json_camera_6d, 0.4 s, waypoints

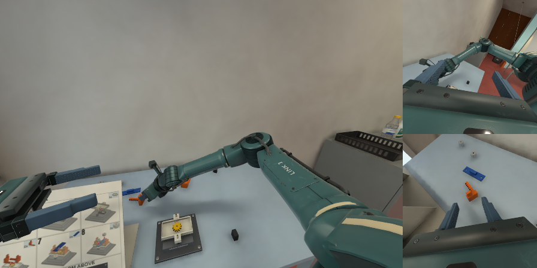R -239 259 592, -66 52 54, 41 -35 84, 53. L -220 99 269, 83 -15 53, 55 21 -81, 110. Base. Camera 1359, 0 -92 -39
{"right": {"position": [-0.239, 0.259, 0.592], "rotation": [-0.625, -0.780, -0.020, 0.412, -0.352, 0.841], "gripper": 0.053}, "left": {"position": [-0.220, 0.099, 0.269], "rotation": [-0.008, -0.967, -0.255, 0.554, 0.208, -0.806], "gripper": 0.110}, "base": [0.000, 0.000, 0.000]}

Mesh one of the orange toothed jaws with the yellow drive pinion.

{"right": {"position": [-0.249, 0.257, 0.602], "rotation": [-0.660, -0.737, -0.145, 0.230, -0.382, 0.895], "gripper": 0.056}, "left": {"position": [-0.220, 0.099, 0.269], "rotation": [-0.008, -0.967, -0.256, 0.554, 0.208, -0.806], "gripper": 0.110}, "base": [0.000, 0.000, 0.000]}
